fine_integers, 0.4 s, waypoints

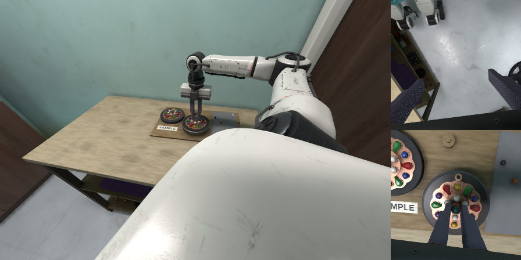R 365 -536 81, 0 0 -100, -96 -29 0, 19. L 417 308 455, 0 0 -100, 0 100 0, 128. Base. Head -61 43. Camera 110 -72 485, 36 -64 -68, -87 -49 0
36507,-53644,8081,-25169,18770,-22,1889,41673,30791,45484,1,-31416,3,12800,0,0,0,-10629,7492

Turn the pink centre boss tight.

36504,-53631,8081,-16450,26743,-42,0,41671,30788,45490,2,-31416,3,12800,-14,1,-3,-10627,7491
